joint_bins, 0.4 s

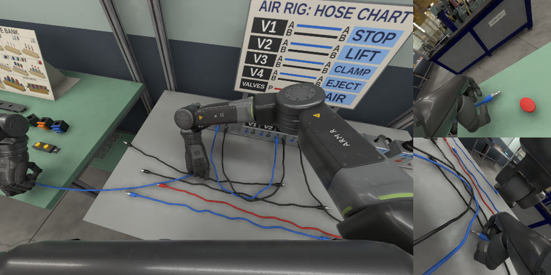R joints 81 2 -108 78 -63 89 57, 313 17 863, -1 0 -100, -96 -27 1, 9, tips 18 30 106, 18 64 108, 7 43 74, -10 40 66, -21 39 60. L joints 99 79 -128 79 -88 98 -10, 256 607 886, 0 0 -100, 99 -13 0, 10, tips 18 -29 106, 18 -65 107, 6 -43 74, -10 -40 66, -21 -39 60. Torso joints 345. Base. Head 0 54. Camera 70 4 1426, 58 0 -82, 0 -100 0

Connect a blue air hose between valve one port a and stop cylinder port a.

125 119 128 115 128 130 125 24 128 128 128 128 128 128 128 128 128 128 128 128 128 128 128 123 125 127 125 129 122 126 26 128 128 128 128 128 128 128 128 128 128 128 128 128 128 128 128 128 128 128 128 128
